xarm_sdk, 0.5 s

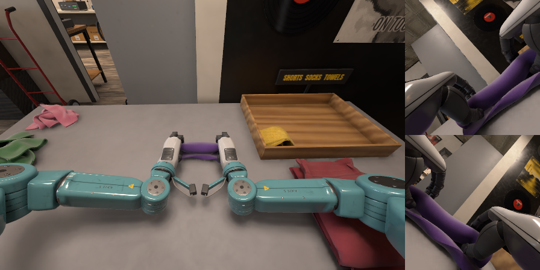R 578 -62 857, 72 9 -69, 69 0 72, 28, tips 16 25 124, 21 68 126, 4 68 125. L 578 80 858, 72 -10 -69, -70 0 -72, 27, tips 16 -26 124, 21 -68 125, 4 -68 125. Base. Head 0 43. Camera 187 0 1282, 73 0 -68, 0 -100 0
right.set_servo_cartesian([577.8, -62.2, 857.4, 133.7, -3.7, 93.6])
right.set_gripper_position(246)
right.move_thumb(15.5, 25.2, 124.4)
right.move_index(21.4, 68.2, 125.6)
right.move_middle(4.2, 67.7, 125.3)
left.set_servo_cartesian([577.7, 80.4, 857.8, -134.0, -3.9, -93.9])
left.set_gripper_position(243)
left.move_thumb(15.7, -25.5, 124.2)
left.move_index(21.0, -67.7, 125.3)
left.move_middle(3.6, -68.3, 125.1)
base.move(0.0, 0.0, 0.0)
head.move(0.0, 42.9)

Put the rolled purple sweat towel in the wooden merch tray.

right.set_servo_cartesian([577.3, -62.1, 861.4, 133.7, -3.7, 93.6])
right.set_gripper_position(307)
right.move_thumb(15.4, 21.9, 124.5)
right.move_index(21.4, 71.2, 125.7)
right.move_middle(4.2, 71.2, 125.0)
left.set_servo_cartesian([576.6, 80.5, 861.8, -133.9, -3.9, -93.9])
left.set_gripper_position(309)
left.move_thumb(15.3, -22.6, 124.3)
left.move_index(21.0, -71.3, 125.4)
left.move_middle(4.1, -71.9, 125.2)
